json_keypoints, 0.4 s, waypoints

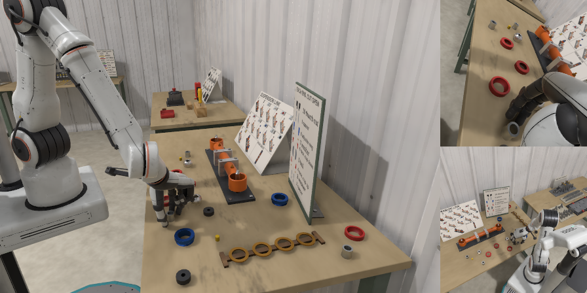R 349 -193 21, -1 1 -100, 76 65 0, 46, tips 22 33 176, 34 100 178, 9 100 178, -14 57 94, -30 55 84. Base. Camera 115 -902 549, 48 79 -38, 85 -53 -3
{"arm": {"points": [350.4, -193.4, 140.8, 324.5, -214.0, 20.8, 374.4, -171.4, 20.7], "thumb": [22.0, 33.0, 176.5], "index": [33.6, 100.0, 177.9], "middle": [8.6, 99.9, 177.5], "ring": [-14.0, 57.0, 93.7], "little": [-30.0, 55.3, 84.4]}, "base": [0.0, 0.0, 0.000]}

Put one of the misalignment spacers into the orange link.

{"arm": {"points": [349.1, -193.8, 148.6, 323.7, -214.4, 28.5, 373.5, -171.6, 28.6], "thumb": [21.5, 32.8, 176.6], "index": [33.6, 100.9, 178.1], "middle": [8.6, 99.5, 178.0], "ring": [-14.1, 57.1, 94.3], "little": [-30.2, 55.2, 83.9]}, "base": [-0.1, 0.2, 0.000]}
